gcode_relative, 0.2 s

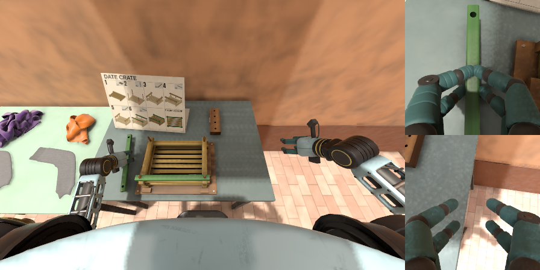R 400 -359 985, 56 9 -82, 15 -99 0, 38, tips 19 -27 131, 19 27 131, -19 28 131, -19 -27 131. L 406 378 849, 56 10 -83, 18 -98 0, 0, tips 19 6 126, 19 -4 125, -19 -16 130, -19 16 130. Base. Head 0 57. Camera 121 -1 1489, 54 0 -84, 0 -100 0

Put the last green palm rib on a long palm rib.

T2 G91 G1 X-1.0 Y0.2 Z5.5
